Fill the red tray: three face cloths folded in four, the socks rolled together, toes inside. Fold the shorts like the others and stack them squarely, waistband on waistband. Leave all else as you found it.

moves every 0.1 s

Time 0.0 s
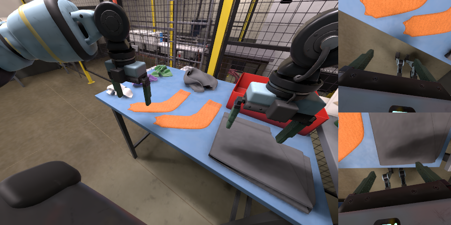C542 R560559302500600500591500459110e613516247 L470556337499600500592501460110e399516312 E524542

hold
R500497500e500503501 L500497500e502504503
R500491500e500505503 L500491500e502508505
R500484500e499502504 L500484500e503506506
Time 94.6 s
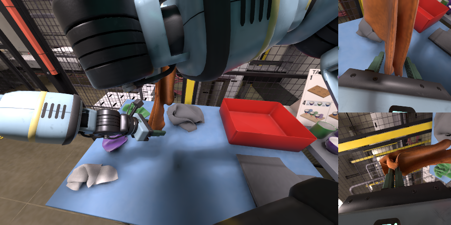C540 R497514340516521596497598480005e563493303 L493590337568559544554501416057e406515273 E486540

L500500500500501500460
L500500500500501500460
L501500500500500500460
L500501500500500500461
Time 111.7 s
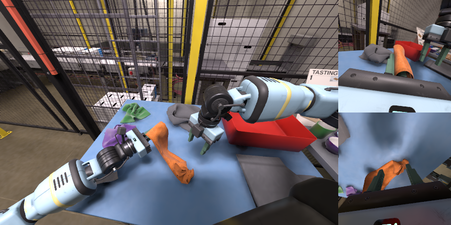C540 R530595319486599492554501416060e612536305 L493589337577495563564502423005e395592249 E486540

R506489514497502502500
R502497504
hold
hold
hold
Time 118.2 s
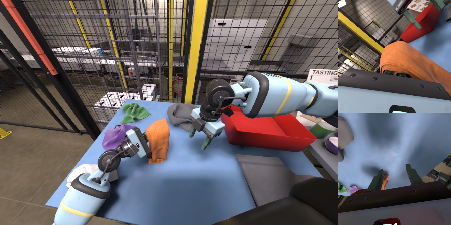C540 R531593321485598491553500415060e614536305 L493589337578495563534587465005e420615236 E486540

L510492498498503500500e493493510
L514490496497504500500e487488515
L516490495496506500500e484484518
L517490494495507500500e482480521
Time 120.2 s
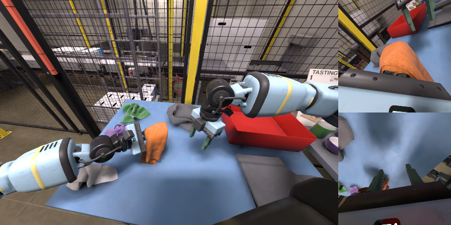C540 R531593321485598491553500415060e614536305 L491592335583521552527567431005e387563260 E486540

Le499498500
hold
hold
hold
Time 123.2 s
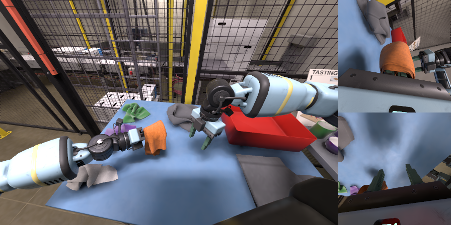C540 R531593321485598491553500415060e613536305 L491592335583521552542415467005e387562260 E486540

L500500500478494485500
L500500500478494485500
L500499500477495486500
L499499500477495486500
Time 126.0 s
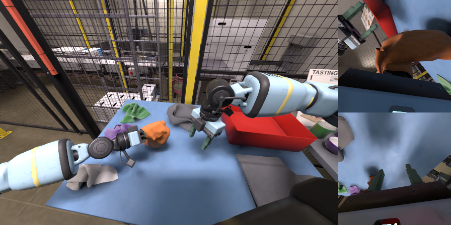C540 R531593321485598491553500415060e614536305 L491592335582521553451572548005e387562260 E486540

L501500500477495485500
L500501500479495486500
L500500500487497492500
hold
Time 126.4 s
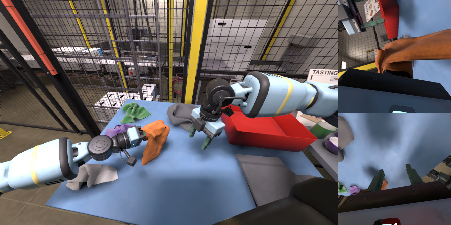C540 R531593321485598491553500415060e614536305 L491592335583521552461589526005e387563260 E486540

hold
hold
hold
hold
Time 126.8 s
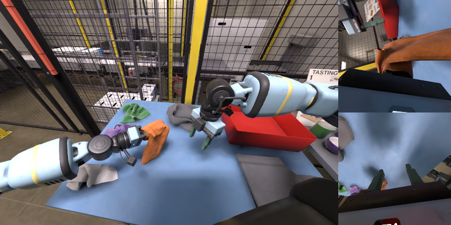C540 R531593321485598491553500415060e614536305 L491592335583521552461588526005e387563260 E486540

hold
hold
hold
hold
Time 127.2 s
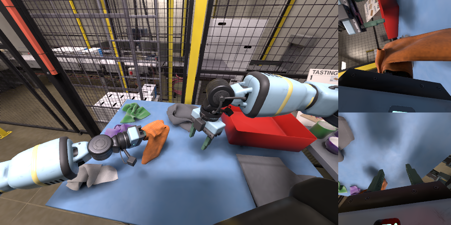C540 R531593321485598491553500415060e614536305 L491592335583521552461588526005e387563260 E486540

hold
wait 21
R498501507497500505503
R496501515494500510504
R496501518493500511500
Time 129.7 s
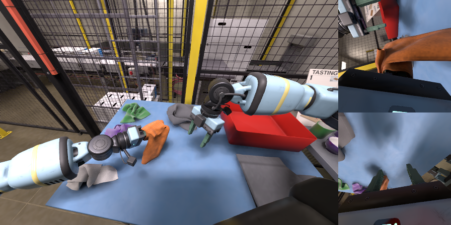C540 R530594325476596485553500415064e615537304 L491592335583521552461588526005e387563260 E486540

R496501517493500511500
R495501516493500512500
R495501516493500512504
R496501517493500512500
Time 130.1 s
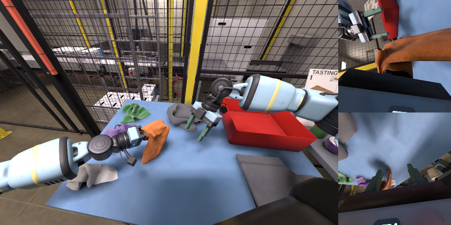C540 R528594333459588475553500415068e615542304 L491592335583521552461588526005e387563260 E486540

R495501517493500512500
R495501516493500511500
R495502516493500511505
R492503515493500512500
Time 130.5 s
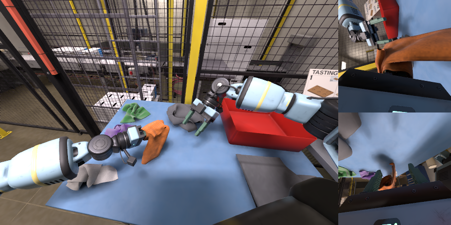C540 R526595340445576465553500415073e612547305 L491592335583521552461588526005e387563260 E486540

R489505513492500513500
R488506512492500513500
R488506512492500512505
R488505513492500512500e482513507
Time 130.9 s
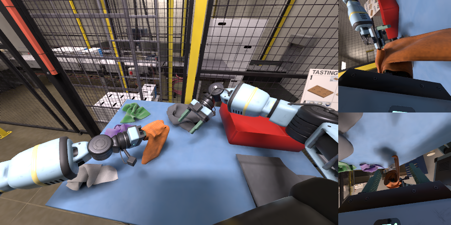C540 R521597345432559456554500416078e606555308 L491592335583521552461588526005e387562260 E486540

R489505513493500513500
R489506512493501513500
R489506511493501511500
R493504507495500507500
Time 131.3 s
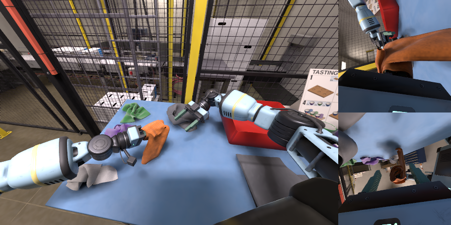C540 R516599350423541452553500415078e597562311 L491592335583521552461588526005e387562260 E486540

R497501502498500503503
R500500500500500500500
hold
hold
hold
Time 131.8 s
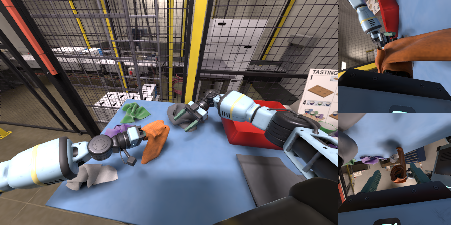C540 R516599351423540451553500415081e595563311 L491592335583521552461588526005e387562260 E486540

R496494497504500495500
R491488494507500489505
R490485493508500487500
R490486493508500487507
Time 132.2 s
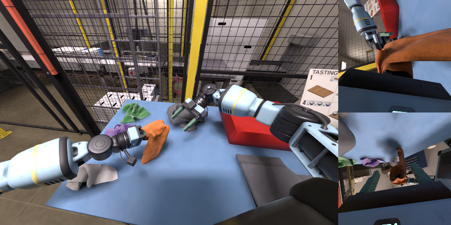C540 R513595349429554455553500415086e598557312 L491592335583521552461588526005e387562260 E486540

R490487494508500488500
R490487494508500488503
R490486493507500487500
R489486492508500487500
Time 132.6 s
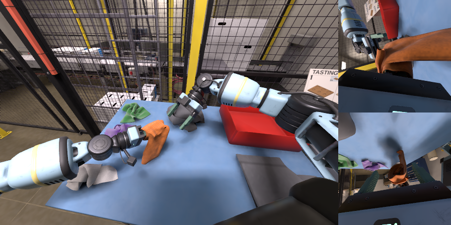C540 R508589346441571463553500415092e597547313 L491592335583521552461588526005e387563260 E486540

R486493491508500488500
R482499489508500488500e484479506
R480501488508500487500
R481501488507500488500
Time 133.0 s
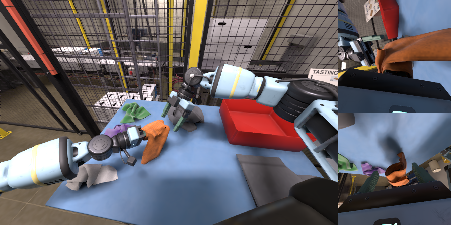C540 R501587341456585473553500415092e591538315 L491592335583521552461588526005e387562260 E486540

R485506490504500493500
R490511493
R492515494
R491515495
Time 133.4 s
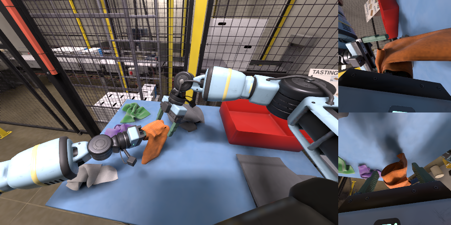C540 R496592338461589476553500415092e586537317 L491592335583521552461588526005e387562260 E486540

R490514494
R492513495
R495508497
hold
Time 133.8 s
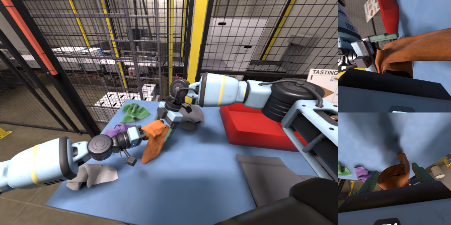C540 R492597336461589476553500415092e584540317 L491592335583521552461588526005e387562260 E486540

hold
hold
R500500500500500500485
hold
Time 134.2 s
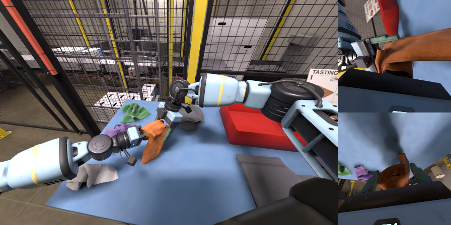C540 R492597336461589476553500415077e583540317 L491592335583521552461588526005e387562260 E486540

hold
hold
R500500500500500500485
hold
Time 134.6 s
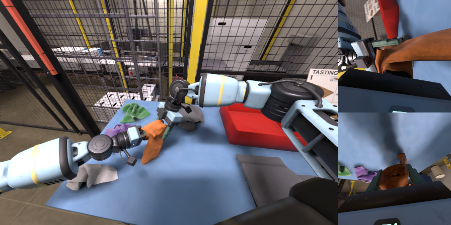C540 R492597336461589476553500415062e583540317 L491592335583521552461588526005e387562260 E486540

R500500500500500500497
R500500500500500500490
R500500500500500500490
R500500500500500500491
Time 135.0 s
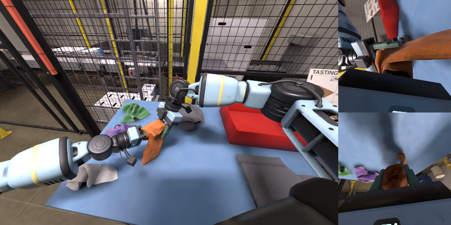C540 R492597336461589476553500415044e583540317 L491592335583521552461588526005e387562260 E486540

hold
R500500500500500500503
R500500500500500500490
R500500500500500500490
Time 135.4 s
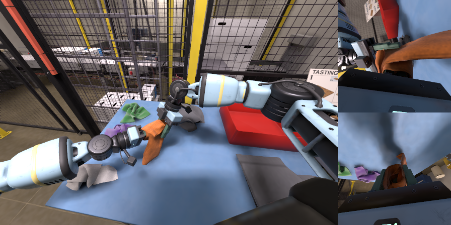C540 R492597336461589476553500415038e583540317 L491592335583521552461588526005e387562260 E486540

R500500500500500500490
R500500499500500500490 L499500501
R500500499500500500490
R501500499500500500495 L499500501500499500500
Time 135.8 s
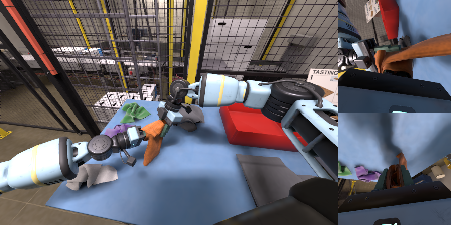C540 R492597336461589476553501415034e584540317 L491592334583521552462589526005e387563260 E486540

R501500499500500499490
R500500499499500499490 L499500502500499500500
R500500499499500500490
R500500499500499500490
